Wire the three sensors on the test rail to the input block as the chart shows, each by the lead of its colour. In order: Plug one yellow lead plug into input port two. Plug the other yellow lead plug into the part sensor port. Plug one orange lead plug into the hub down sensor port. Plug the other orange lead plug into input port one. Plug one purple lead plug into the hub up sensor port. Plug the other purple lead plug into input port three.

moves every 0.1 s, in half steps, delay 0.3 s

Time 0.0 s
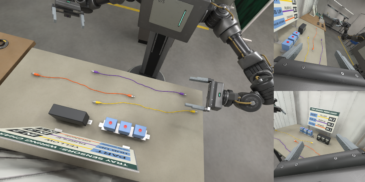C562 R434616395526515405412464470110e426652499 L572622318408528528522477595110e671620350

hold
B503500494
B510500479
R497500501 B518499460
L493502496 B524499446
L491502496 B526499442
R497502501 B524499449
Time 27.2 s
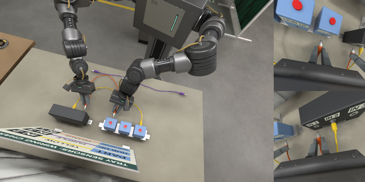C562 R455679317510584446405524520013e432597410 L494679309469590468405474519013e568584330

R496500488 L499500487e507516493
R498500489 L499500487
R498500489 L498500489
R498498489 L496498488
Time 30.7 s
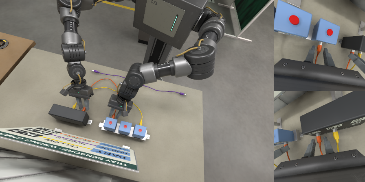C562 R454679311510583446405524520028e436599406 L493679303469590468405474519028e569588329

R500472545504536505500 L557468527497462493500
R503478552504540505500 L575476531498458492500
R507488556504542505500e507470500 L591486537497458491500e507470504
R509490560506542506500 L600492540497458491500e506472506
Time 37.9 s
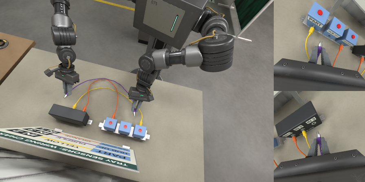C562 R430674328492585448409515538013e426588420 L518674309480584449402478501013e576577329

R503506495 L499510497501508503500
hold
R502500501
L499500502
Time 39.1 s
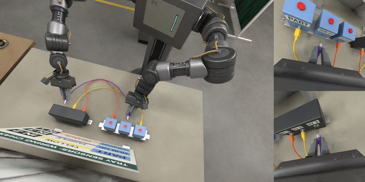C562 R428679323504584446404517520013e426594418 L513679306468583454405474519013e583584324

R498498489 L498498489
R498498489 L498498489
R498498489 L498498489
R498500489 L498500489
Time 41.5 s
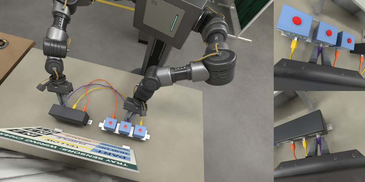C562 R427679315504585447404517520013e432597410 L511679298468583454405474519013e584586323

hold
R502500504500500500515 L502500504500500500515
hold
hold
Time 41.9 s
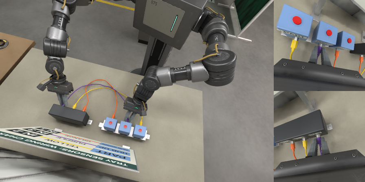C562 R427679315504584446404517520013e431596411 L511679298468583454405474519013e584586323

hold
hold
hold
R500498500
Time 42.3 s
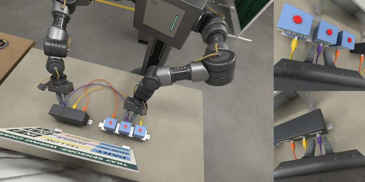C562 R427679316504584446404517520028e431597412 L511679298468583454405474519028e584586323

R501494503 L502494504
R499486509 L505486508
R500474519 L511472516
R501460529500500500532 L515462524500500500532
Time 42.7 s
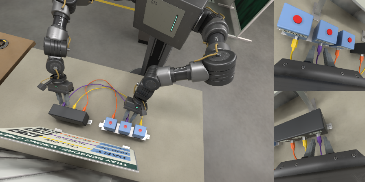C562 R427679316504584447404517520028e430596412 L511679298468583454405474519028e584586323

R500448540 L520450536e511452509
R500442552 L522442547
R501438562 L524436558
R500438567 L525438561
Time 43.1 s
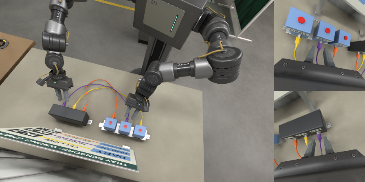C562 R427673320504584446404517520028e428593415 L513673302468583454405474519031e586582323

R501440562e479450563 L524442558
R501448553 L521450549
R503464540 L515464536
R503478525 L509476523
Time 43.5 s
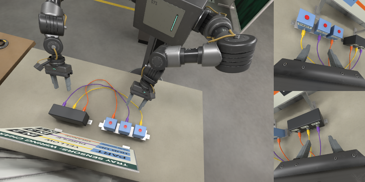C562 R427662332504584446404517520060e422583427 L518661313468582454405474520060e588571326

R500490512 L504490512
hold
R500500500
hold
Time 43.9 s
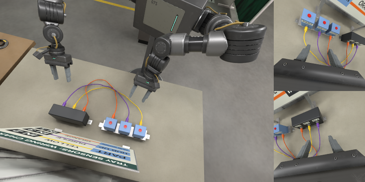C562 R427655339504584446404517520060e419577435 L521654320468582454405474520060e589564329

hold
hold
hold
hold
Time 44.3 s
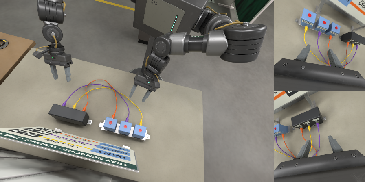C562 R427655339504584446404517520060e419577436 L521655320468583454405474519060e589563330

hold
hold
hold
hold
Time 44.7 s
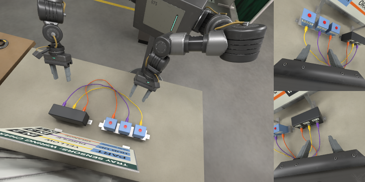C562 R427655339504584447404517520060e419577436 L521655320468583454405474519060e589563330

hold
hold
hold
hold
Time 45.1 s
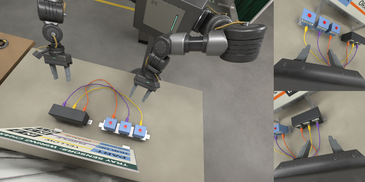C562 R427655339504584447404517520060e419577436 L521655320468583454405474519060e589563330

done
